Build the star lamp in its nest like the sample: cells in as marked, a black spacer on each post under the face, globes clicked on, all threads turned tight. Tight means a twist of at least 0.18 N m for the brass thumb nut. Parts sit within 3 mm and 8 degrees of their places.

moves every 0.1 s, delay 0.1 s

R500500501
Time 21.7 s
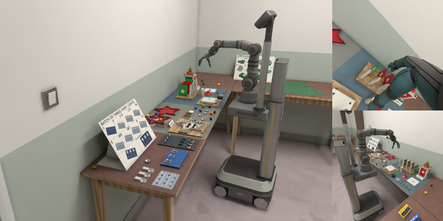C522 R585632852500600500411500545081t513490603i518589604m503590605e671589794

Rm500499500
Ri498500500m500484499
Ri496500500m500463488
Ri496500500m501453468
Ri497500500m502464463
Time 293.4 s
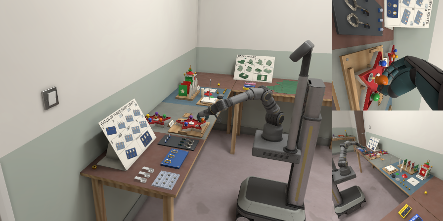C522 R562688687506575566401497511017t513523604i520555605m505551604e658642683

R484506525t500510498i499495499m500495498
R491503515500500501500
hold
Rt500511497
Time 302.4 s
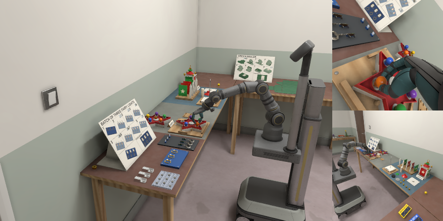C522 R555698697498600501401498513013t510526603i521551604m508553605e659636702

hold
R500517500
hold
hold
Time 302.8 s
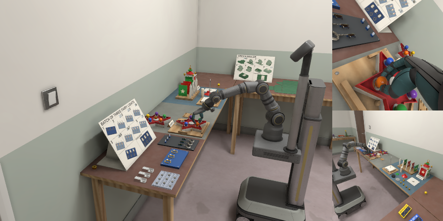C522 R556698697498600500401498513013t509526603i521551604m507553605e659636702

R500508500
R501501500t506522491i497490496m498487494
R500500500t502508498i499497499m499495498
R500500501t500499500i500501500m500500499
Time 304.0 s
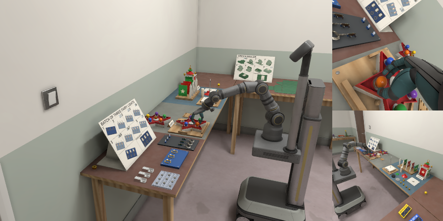C522 R556698697500600500401500513031t511517604i521561605m507561605e659637702

R504487506t501498500i499502500m499502500
R508476513
R519475531
R529481547499501500500
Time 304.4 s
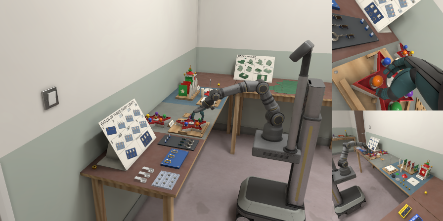C522 R557694699500600501401500513035t512515604i520563605m506564605e661635703

R536488560499505500500
R539492563500509500500
R539494564500512500500
R540494564500514499500
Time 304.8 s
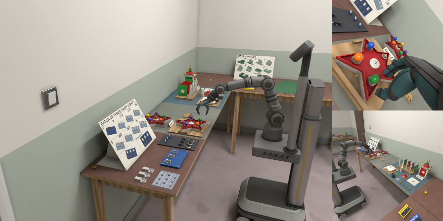C522 R569688719499600500402499518036t512515604i520564605m505564605e673630708

R539494564500516499500
R540494564500517499500
R539494564500517499500
R539494564500518499500
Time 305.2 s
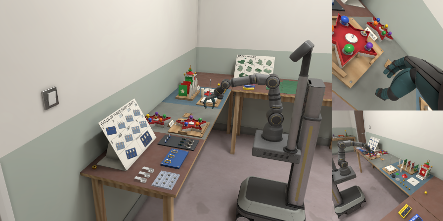C522 R584686743499600500407499537036t512515604i520564605m505564605e682628710

R539494564501519500500
R539494564501519500500
R539494564500519500500
R539495565500518499500
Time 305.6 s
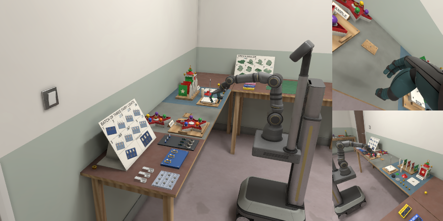C522 R598684767499600500419499558036t512515604i520564605m505564605e686628711

R540495565500518499500
R540494564500517500500
R539494564501516500500
R538494564501515500500
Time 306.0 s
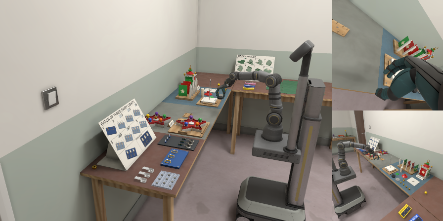C522 R613682792500600499435500576036t512515604i520564605m505564605e683628715

R538495563501514499500
R537495560500512500500
R533495553500507500500
R528496545
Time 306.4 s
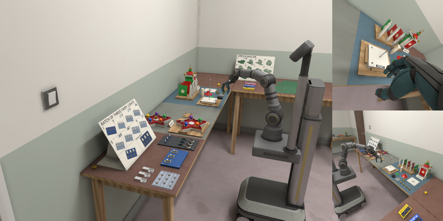C522 R627680816500600499450500586036t512515604i520564605m505564605e676631724

R521497535501501500500
R516498526
R509498515
hold
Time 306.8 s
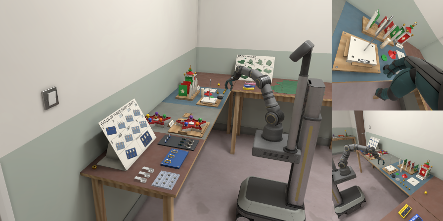C522 R636678830500600500452500588036t512515604i520564605m505564605e674636734

hold
hold
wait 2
R499499500
hold
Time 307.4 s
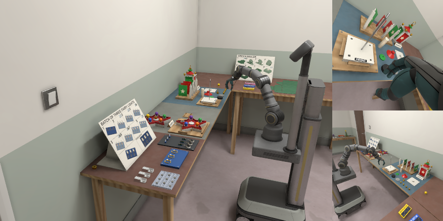C522 R637678832500600500452500588036t512515604i520564605m505564605e674637735

hold
hold
B500498500
B502493500
B504486500
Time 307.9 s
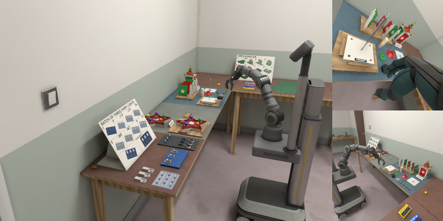C522 R637678832500600500452500588036t512515604i520564605m505564605e674637735

B507479500
B508471501
B510464501
B512458500
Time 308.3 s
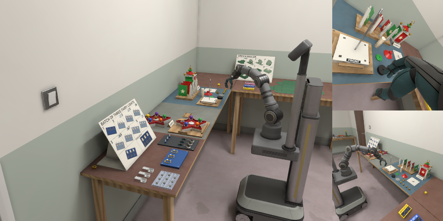C522 R638678841500600500452500588036t512515604i520564605m505564605e674637744

B514452500
B516447501
B517442501
B518438501
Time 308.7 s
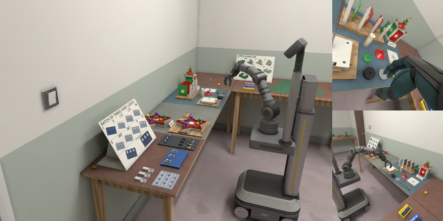C522 R639678861500600500452500588036t512515604i520564605m505564605e676637765

B519435501
B519433501
B520431501
R500500500 B520431501
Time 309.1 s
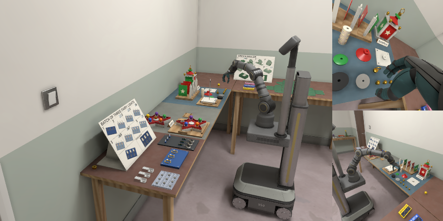C522 R641678890500600500452500588036t512515604i520564605m505564605e678637794

B520431501
B520432501
B519433501
B518436501
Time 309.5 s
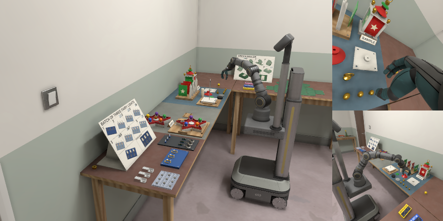C522 R643678921500600500452500587036t512515604i520564605m505564605e680637824

B518439501
B517443500
B515448500
B513454501
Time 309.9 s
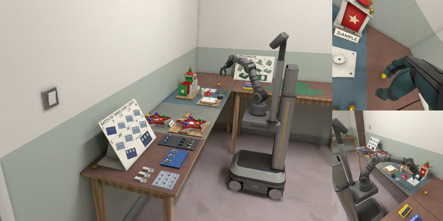C522 R645678949500600500451500587036t512515604i520564605m505564605e682637852

B512460501
B510466500
B508473500
B505480500
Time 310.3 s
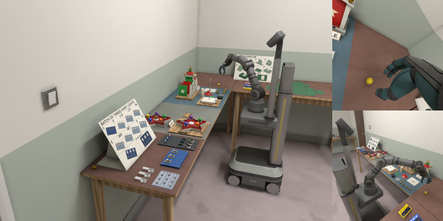C522 R646678967500600500451500587036t512515604i520564605m505564605e684637870

B503488500
hold
hold
hold
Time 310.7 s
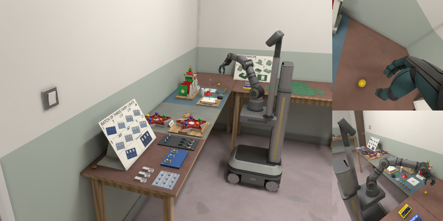C522 R647678973500600500451500587036t512515604i520564605m505564605e684637877

hold
hold
R495514504
R490528508
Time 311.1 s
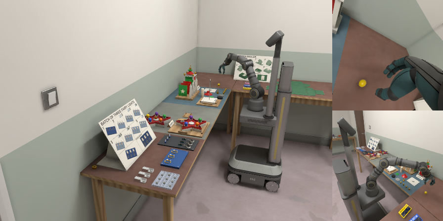C522 R647678973500600500451500587036t512515604i520564605m505564605e684637876

R487540510
R487542509500499500500
R491538506
R495530504
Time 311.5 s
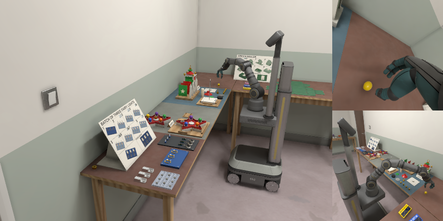C522 R642693976500600500451500587036t512515604i520564605m505564605e681640880

R498517502
hold
hold
hold
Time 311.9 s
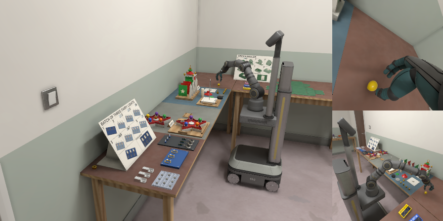C522 R641699977500600500451500587036t512515604i520564605m505564605e680641881

R500511499
R500523499500500499500
R499529499
R499526500
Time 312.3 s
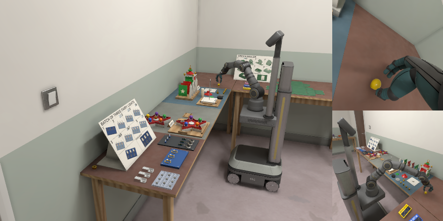C522 R641704977500600500450500587036t512515604i520564605m505564605e680641882

R500516500
hold
R500501500
Rt501503500i500498500m500497500
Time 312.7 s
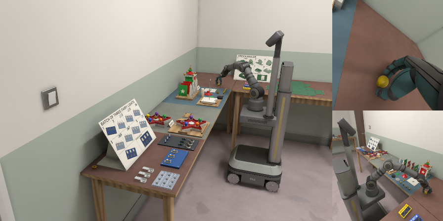C522 R641710976501600500450500587036t512515604i520564605m505564605e679643883

Rt501505500i500496500m500495500
R500500500
Rt500504500i500497500m500495500
Rt500503500i500497500m500495500
Rt500503500i500497500m500495500
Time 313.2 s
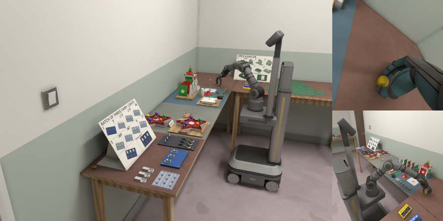C522 R641710977501600500450500587027t513520604i520560605m505559605e679643883

Rt500503500i500497500m500495500
Rt500504500i500497500m500495500
Rt500499500i500497501m500500499
Ri500497501m500501500
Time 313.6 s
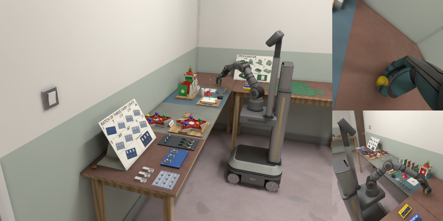C522 R641710976500600500451500587021t513522604i520556605m505554606e679643883

Ri500496500
Rt500504499i500498499m500498499
Rt501512497i500496498m500495498
Rt501515496i499496498m500493497
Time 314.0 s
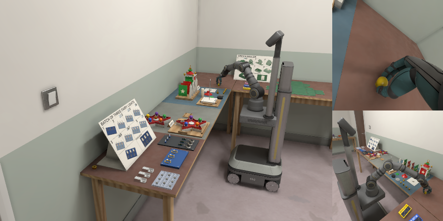C522 R641710976500600500450500587022t513520604i520554606m505555605e679643883

Rt501513497i499495498m500495498
hold
Ri499494499
hold
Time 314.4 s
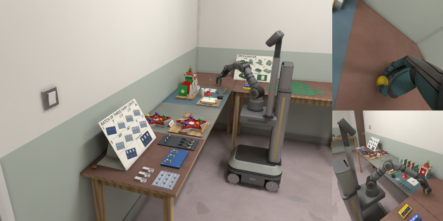C522 R641710976501600500450500587018t513523604i520555605m506553605e679643883

hold
R500487500500498500500
R501472497500496500500
R506458489500492500500
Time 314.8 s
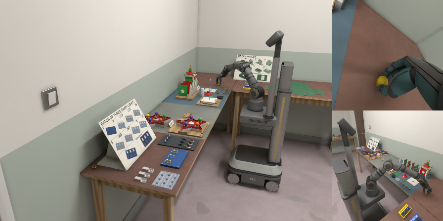C522 R641709976501600500450501587018t513523604i520555605m506553605e679642883

R512453478500487500500
R520454465500483500500
R526460456500481500500t501513497i499493498m499494498
R527465452500481500500t501515496i499492498m499493498
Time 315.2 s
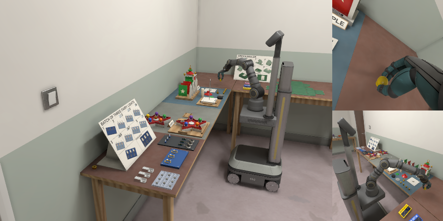C522 R646692969501600500438500578018t513523604i520555605m506553605e686636876

R526469453499482500500t502516495i499491497m499492497
R523473458499485500500
R520477465499489500500t501517495i499490497m500492497
R515482473499494500500
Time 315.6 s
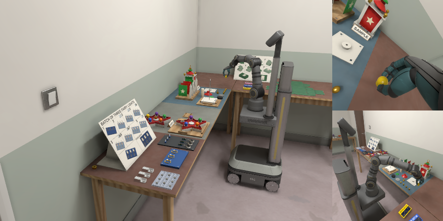C522 R656680952500600501422499562017t513524604i520554605m505553605e698629862

R511487480
R506492489t501515496i498493498m500493498
Rt501512497i498494498m500495498
hold
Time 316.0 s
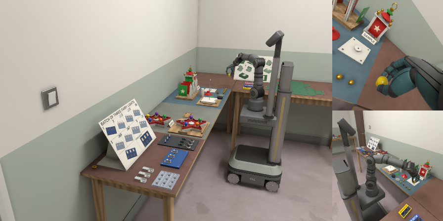C522 R660675944500600501418499558017t513523604i520554605m505552605e703627855

hold
hold
B500503500
B500507500
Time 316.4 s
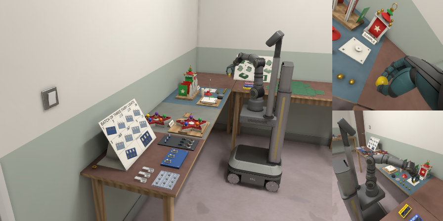C522 R661674944500600500418500558018t513523604i520554605m505552605e703627855

R499500499 B500512500
B500517500
B500522500
B500527500
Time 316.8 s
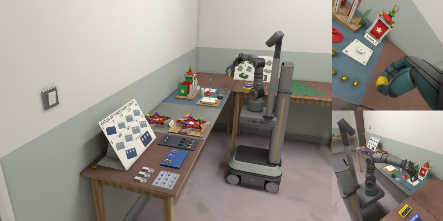C522 R659675939500600500418500558018t513523604i520554605m505552605e701627851

B499532500
B499537500
B500541500
B500545500
